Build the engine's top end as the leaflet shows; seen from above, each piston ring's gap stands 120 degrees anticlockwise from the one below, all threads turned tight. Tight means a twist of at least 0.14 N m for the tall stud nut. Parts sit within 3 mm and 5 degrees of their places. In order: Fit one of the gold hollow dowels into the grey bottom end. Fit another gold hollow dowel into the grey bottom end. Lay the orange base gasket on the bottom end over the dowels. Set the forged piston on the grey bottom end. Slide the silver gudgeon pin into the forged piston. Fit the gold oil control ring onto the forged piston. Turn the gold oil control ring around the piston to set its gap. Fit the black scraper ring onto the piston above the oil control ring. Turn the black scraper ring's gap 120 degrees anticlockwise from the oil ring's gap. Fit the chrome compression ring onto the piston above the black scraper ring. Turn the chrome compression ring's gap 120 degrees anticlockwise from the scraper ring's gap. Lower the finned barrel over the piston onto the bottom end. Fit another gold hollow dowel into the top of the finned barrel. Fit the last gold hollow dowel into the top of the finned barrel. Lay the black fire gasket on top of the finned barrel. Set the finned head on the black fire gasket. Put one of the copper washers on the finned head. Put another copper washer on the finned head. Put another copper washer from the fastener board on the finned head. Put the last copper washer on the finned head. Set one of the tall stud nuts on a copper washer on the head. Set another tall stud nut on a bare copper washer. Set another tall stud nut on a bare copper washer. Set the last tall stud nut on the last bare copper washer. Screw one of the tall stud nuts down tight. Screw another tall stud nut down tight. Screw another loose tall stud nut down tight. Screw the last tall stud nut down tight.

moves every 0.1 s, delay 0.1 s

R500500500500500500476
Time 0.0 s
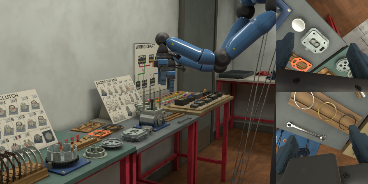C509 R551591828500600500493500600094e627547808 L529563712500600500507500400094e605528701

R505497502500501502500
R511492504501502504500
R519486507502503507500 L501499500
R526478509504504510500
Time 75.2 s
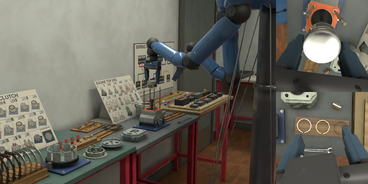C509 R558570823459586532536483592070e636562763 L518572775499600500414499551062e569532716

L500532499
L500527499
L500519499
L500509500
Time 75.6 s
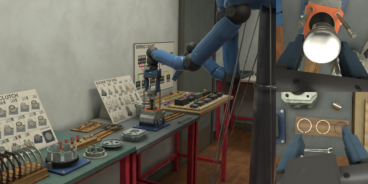C509 R558570823459586532536483592070e635562763 L518585775499600500415499552062e570534715

hold
hold
hold
hold
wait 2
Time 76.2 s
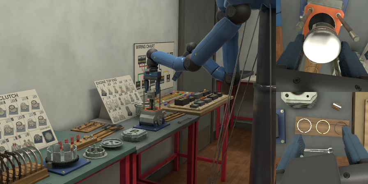C509 R558570823459586532536483592070e635562763 L518587775499600500415499552062e570535714

hold
L500502500499500500500
L500506500
L500509500
L501511500
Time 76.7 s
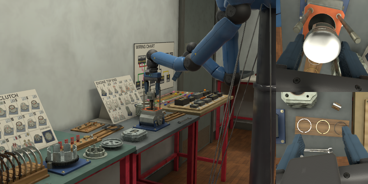C509 R558570823459586532536483592070e635562763 L518589775499600499415500552062e570534715

L501512500
L500510500
L500507500
L500505500
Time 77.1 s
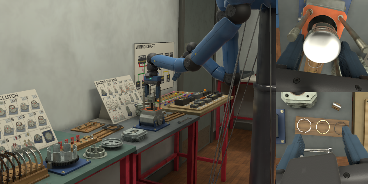C509 R558570823459586532536483592070e635562763 L518594775499600499415500552062e570534715

hold
hold
hold
L500500500499500500514
hold
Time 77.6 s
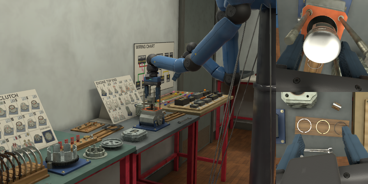C509 R558570823459586532536483592070e635562763 L518595775499600499415500552062e570534715

L500499500
hold
hold
hold
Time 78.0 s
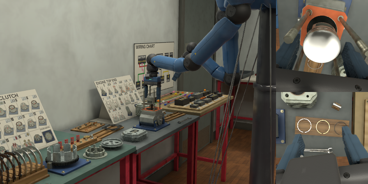C509 R558570823459586532536483592070e635562763 L518595775499600498415500552076e570534715

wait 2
R501507504500497497460 L501489500500500500494
R501516509500493494460 L501477500501500500500
R499525516500489492460 L504465498501497501500
R497531523500485489460 L506457496502494502500
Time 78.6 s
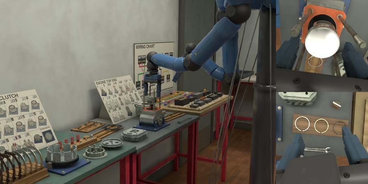C509 R558573825462587530531482593065e634562763 L518590775499600499415500552076e570534715

R495535528499480486471 L506453492505492504500
R494536531498477485500 L504453487508491506500
R493536531496474486500 L500455481513490510500
R491535531494473487500 L496457475517489514500
